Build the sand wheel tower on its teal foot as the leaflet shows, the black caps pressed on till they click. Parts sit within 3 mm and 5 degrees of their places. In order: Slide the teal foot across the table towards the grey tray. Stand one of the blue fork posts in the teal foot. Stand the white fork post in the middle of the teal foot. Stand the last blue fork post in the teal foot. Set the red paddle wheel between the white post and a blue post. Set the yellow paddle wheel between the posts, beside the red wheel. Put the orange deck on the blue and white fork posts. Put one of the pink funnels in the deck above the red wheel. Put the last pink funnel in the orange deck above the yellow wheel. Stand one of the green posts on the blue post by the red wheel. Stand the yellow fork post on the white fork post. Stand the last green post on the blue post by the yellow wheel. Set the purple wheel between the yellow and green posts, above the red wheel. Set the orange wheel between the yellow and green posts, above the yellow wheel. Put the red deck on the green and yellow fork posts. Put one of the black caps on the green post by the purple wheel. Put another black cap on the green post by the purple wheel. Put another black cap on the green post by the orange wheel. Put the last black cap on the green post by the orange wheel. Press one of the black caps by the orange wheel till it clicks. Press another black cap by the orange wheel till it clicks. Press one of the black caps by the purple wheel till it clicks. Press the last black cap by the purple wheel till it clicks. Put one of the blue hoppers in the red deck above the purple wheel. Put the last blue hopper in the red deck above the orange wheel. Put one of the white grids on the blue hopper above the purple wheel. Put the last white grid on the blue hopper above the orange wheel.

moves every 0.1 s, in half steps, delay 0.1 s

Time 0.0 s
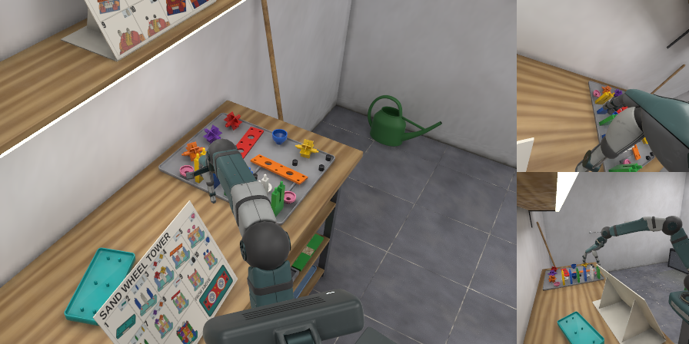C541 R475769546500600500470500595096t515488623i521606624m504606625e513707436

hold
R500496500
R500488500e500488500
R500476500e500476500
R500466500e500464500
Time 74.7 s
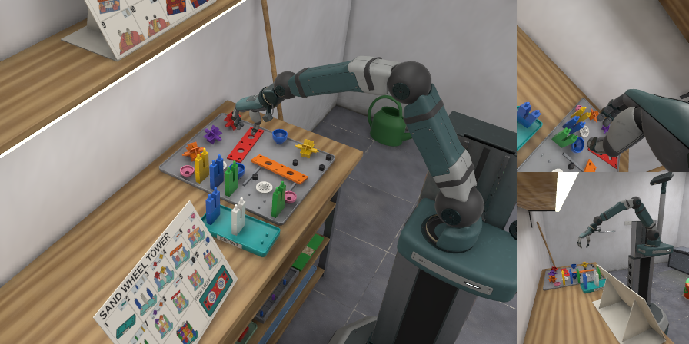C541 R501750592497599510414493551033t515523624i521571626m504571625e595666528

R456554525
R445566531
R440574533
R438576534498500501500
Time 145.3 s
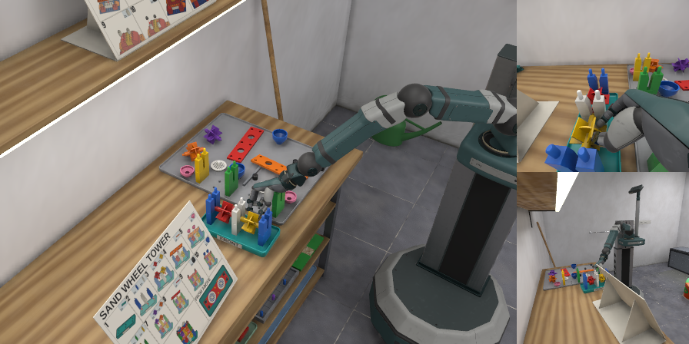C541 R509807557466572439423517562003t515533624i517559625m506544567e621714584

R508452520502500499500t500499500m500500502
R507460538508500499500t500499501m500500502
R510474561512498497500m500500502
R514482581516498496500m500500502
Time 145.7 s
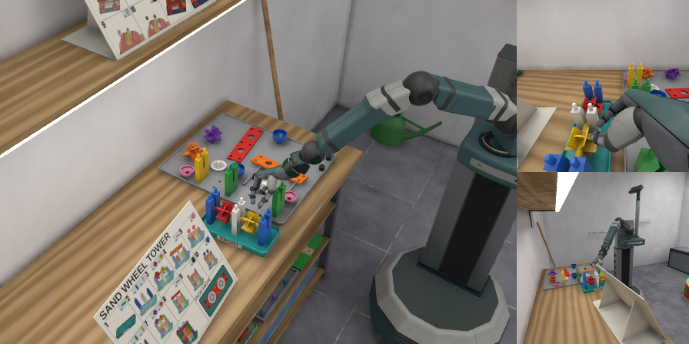C541 R511798563466573441423515563004t515533624i516560626m506544569e624705587

R519482592518496497500m500500502
R521480597518496497500m500500502
R523480597517496495500m500500502
R527482597519496494500m500500502
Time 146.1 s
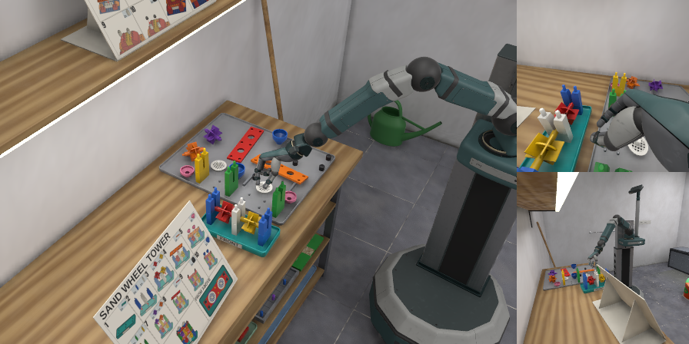C541 R515794582469581450422509563005t515532625i516560626m506544572e626698594

R529482596519496494500
R533480595519496494500m500500501
R537480593518496492500
R539482594518496492500
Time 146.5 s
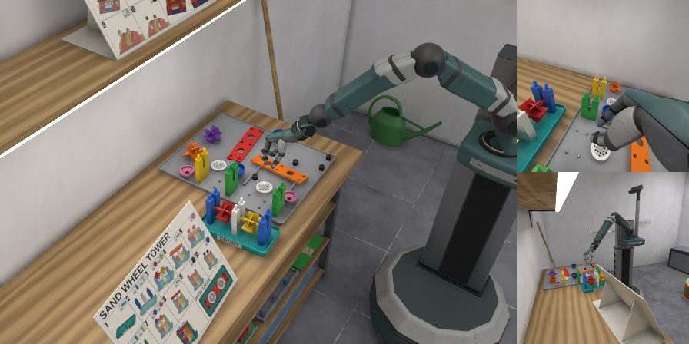C541 R522791602473588461421503561005t515533625i516560626m506544574e630691602

R540480592518496492500
R542480586516494491500
R541484578516496491500
R534488560512496493500
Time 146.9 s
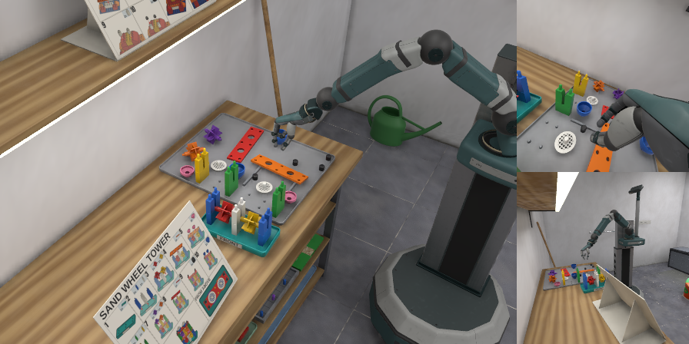C541 R530787622480594472419500558005t515533625i516560626m506544574e635685609

R523492540508498494500
R511496521
hold
R501498502
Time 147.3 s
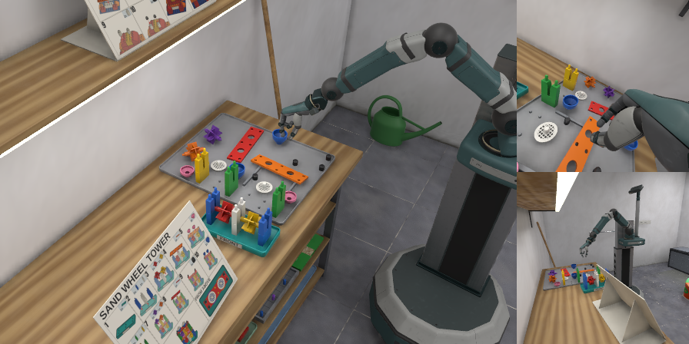C541 R536785631484596477418500557005t515533625i516560626m506544574e638682613

hold
R500504500t500495500i499505500
R496522502t500483500i499517500
R491546504t500472500i499527500
R488574507t500472500i499529500
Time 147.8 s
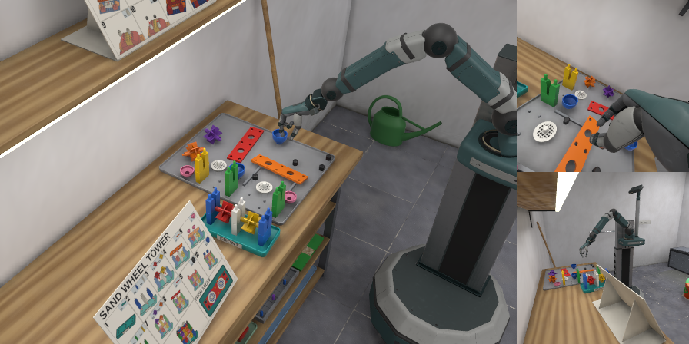C541 R536787631484596477418500557013t515527625i515566626m506544574e637683613

R487592510502500499500i500519499
R487596510
R490586506
R495566504500500500500
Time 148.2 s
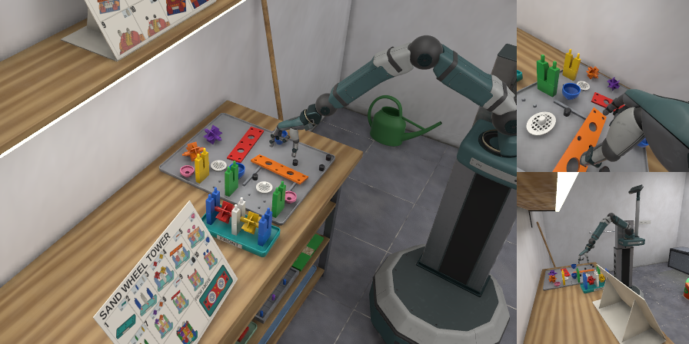C541 R533804633485596477417500556054t515500625i515594625m506544574e630695615

R497546503
R499526503
R500512500
hold
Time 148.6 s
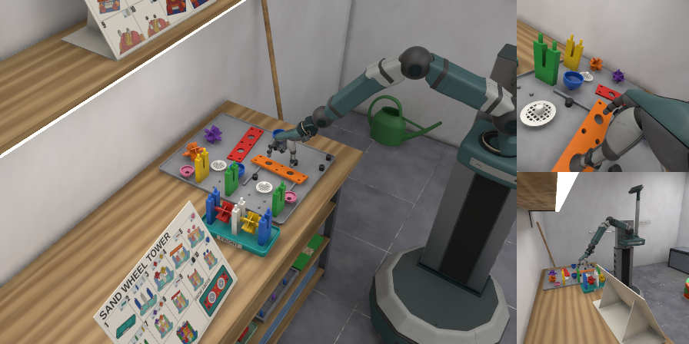C541 R532815634485596477418500557055t515499625i515595625m506544574e626703616

hold
hold
R499516498
R500532494
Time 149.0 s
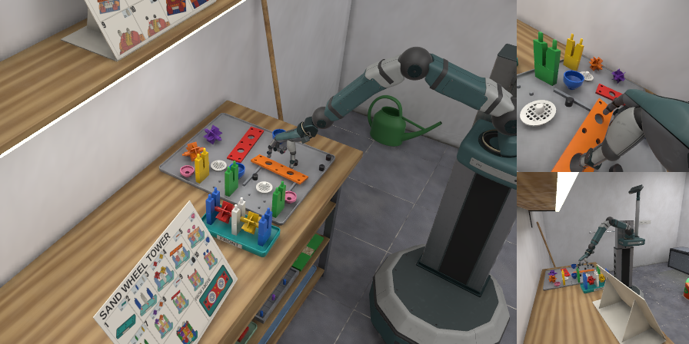C541 R532816634484596478418500557055t515499625i515595625m506544574e626703616

R498540494
R499534498
R502522499
hold
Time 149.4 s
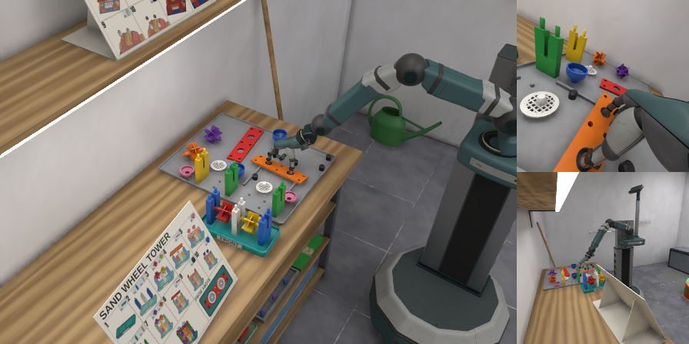C541 R532824633485596477417500556055t515499625i515595625m506544574e624709617

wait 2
Rt500503499i500494500
hold
Rt500503499i500494500
Rt500505500i500494500
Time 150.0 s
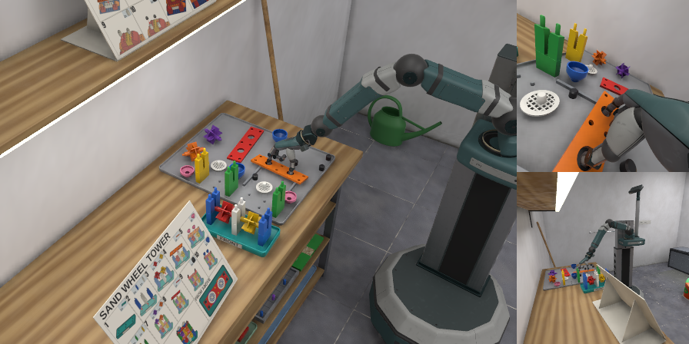C541 R532824633485596477417500556051t515502624i515590625m506544574e624710617

Rt500506500i500494500
Rt500507500i500494500
Rt500501500i500499500
Rt501506500i501493500m500500499
Rt501512500i501487499m500500497
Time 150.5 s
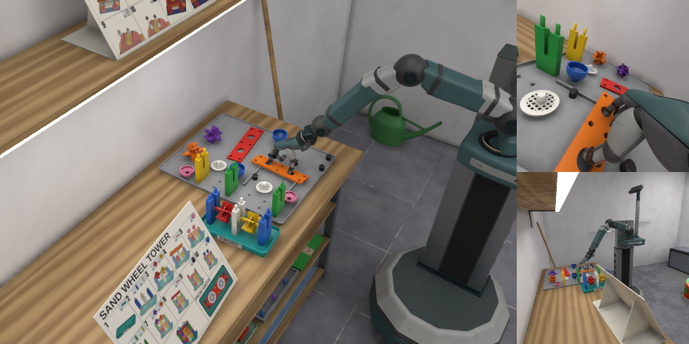C541 R532824633485596477417500556044t515506624i515585625m506544574e624710617

Rt501517500i501483499
R500488500m500500497
R503466501t500518499i501483499m500500497
R510442502m500500497
R520424502502498499500t501518499m500500497
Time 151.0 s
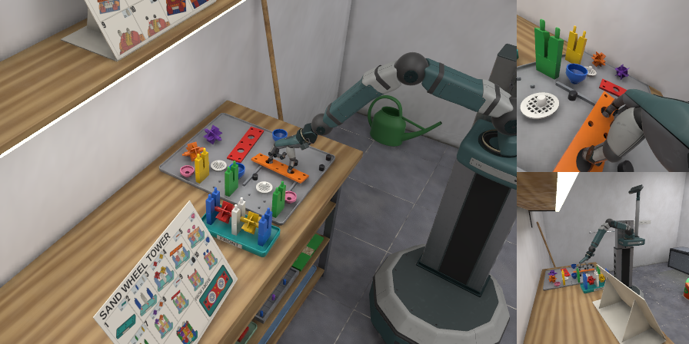C541 R532819633484596477417500556042t515507624i515583625m506544569e626704616

R530410505506496498500
R537400506506494498500i502482498m500500497
R542396506507494497500
R544394506507494497500m500500497
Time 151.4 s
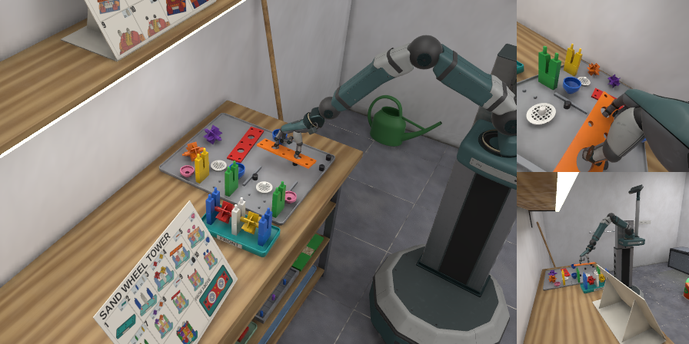C541 R538803634485597480416499554042t515507624i515583625m506544567e632691615

R544394506507494497500
R541392505507494495500
R541392505505494496500m500501498
R541394505506494498500
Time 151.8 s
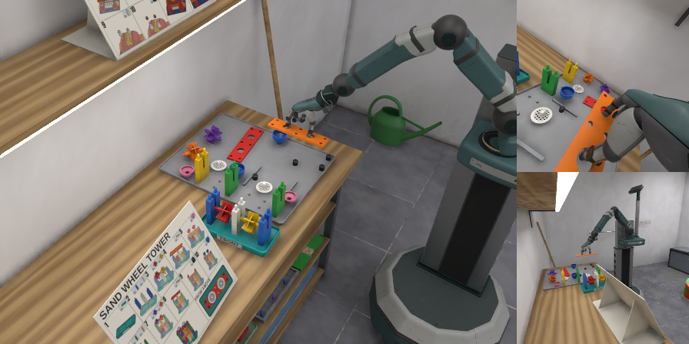C541 R548777636488598485413497550042t515507625i516583625m506544564e649671612

R541396505506494498500
R540398503507494497500
R534412503505494496500
R525436503503496497500
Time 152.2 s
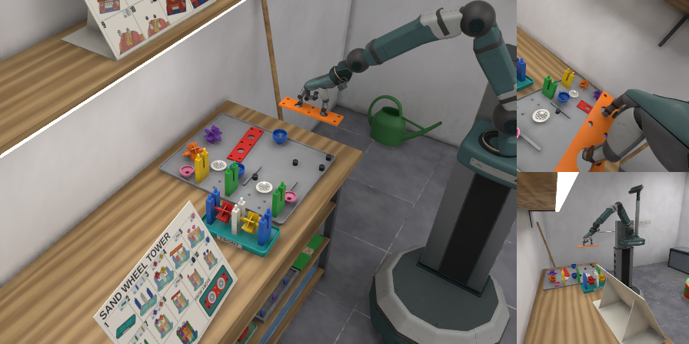C541 R556758636490599489412496547042t515507625i516583625m506545562e660662610

R513462501
R506484500
hold
R500500500
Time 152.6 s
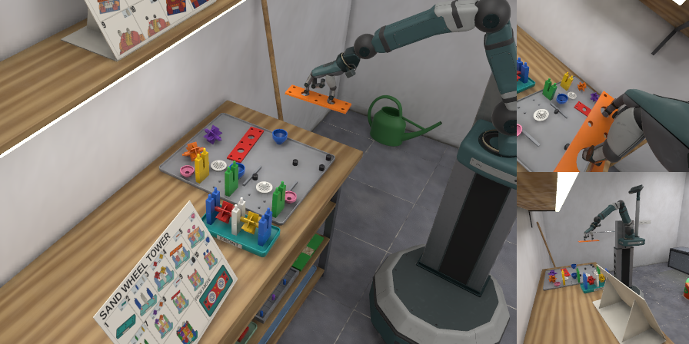C541 R559749637491599490411497545042t515507625i516583625m506545562e667659608

hold
B502500500
B509500500
B518500500
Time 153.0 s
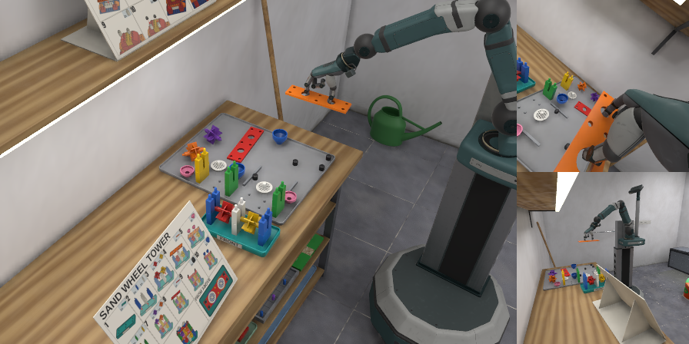C541 R559749636491599490411497545042t515507625i516583625m506545562e666659608

B528500500
B538500501
B546500501
B553500501
